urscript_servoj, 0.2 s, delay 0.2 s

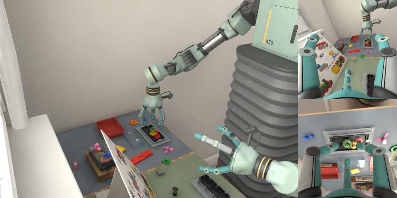R joints 35 31 -41 88 85 -121 11, 492 -250 75, 0 0 -100, 45 89 0, 53, tips 0 -35 146, 30 17 147, -30 17 147. L joints 37 58 -74 97 1 35 136, 483 156 232, 44 -90 -7, -87 -44 23, 142, tips 0 82 147, 71 -41 147, -71 -41 147. Torso joints 446. Base. Camera 895 666 723, -34 -81 -47, -92 38 1
servoj([0.6068, 0.5333, -0.7097, 1.5337, 1.4847, -2.1032, 0.1921]) # right
rq_move(160) # right
set_thumb([0.000, -0.035, 0.146]) # right
set_index([0.030, 0.017, 0.147]) # right
set_middle([-0.030, 0.017, 0.147]) # right
servoj([0.6491, 1.0177, -1.2894, 1.6969, 0.0261, 0.6045, 2.3798]) # left
rq_move(0) # left
set_thumb([0.000, 0.082, 0.147]) # left
set_index([0.071, -0.041, 0.147]) # left
set_middle([-0.071, -0.041, 0.147]) # left
set_torso([0.446])
set_base([0.000, 0.000, 0.0000])

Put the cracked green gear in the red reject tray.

servoj([0.6048, 0.5308, -0.7099, 1.5308, 1.4825, -2.0992, 0.1859]) # right
set_thumb([0.000, -0.034, 0.146]) # right
set_index([0.030, 0.017, 0.146]) # right
set_middle([-0.029, 0.017, 0.147]) # right
set_base([0.000, 0.000, 0.0002])
